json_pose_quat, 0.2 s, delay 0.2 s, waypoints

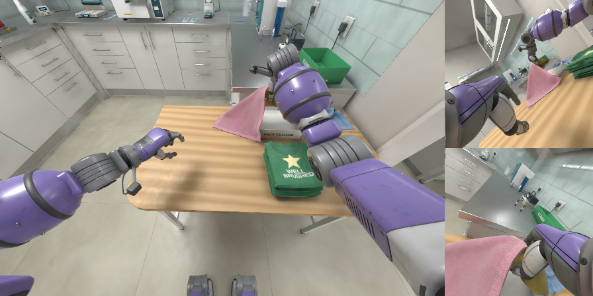R 717 -210 955, 11 -6 -99, 89 -44 12, 8, tips 15 31 123, 15 63 125, 6 45 63, -10 43 56. L 477 152 917, 47 -33 -82, -67 47 -57, 24, tips 15 -19 124, 15 -74 126, 6 -44 74, -10 -40 66. Base. Head 0 52. Camera 161 0 1309, 62 0 -78, 0 -100 0
{"right": {"position": [0.717, -0.210, 0.955], "rotation": [0.053, 0.849, 0.525, 0.030], "gripper": 0.008, "thumb": [0.015, 0.031, 0.123], "index": [0.015, 0.063, 0.125], "middle": [0.006, 0.045, 0.063], "ring": [-0.010, 0.043, 0.056]}, "left": {"position": [0.477, 0.152, 0.917], "rotation": [0.136, -0.440, 0.846, -0.269], "gripper": 0.024, "thumb": [0.015, -0.019, 0.124], "index": [0.015, -0.074, 0.126], "middle": [0.006, -0.044, 0.074], "ring": [-0.010, -0.040, 0.066]}, "base": [0.000, 0.000, 0.000], "head": [-0.002, 0.902]}

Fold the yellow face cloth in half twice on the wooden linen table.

{"right": {"position": [0.712, -0.190, 0.987], "rotation": [0.082, 0.850, 0.517, 0.048], "gripper": 0.000, "thumb": [0.016, 0.039, 0.121], "index": [0.016, 0.055, 0.122], "middle": [0.006, 0.045, 0.062]}, "left": {"position": [0.477, 0.153, 0.917], "rotation": [0.136, -0.439, 0.848, -0.265], "thumb": [0.016, -0.020, 0.124], "index": [0.015, -0.073, 0.126]}}
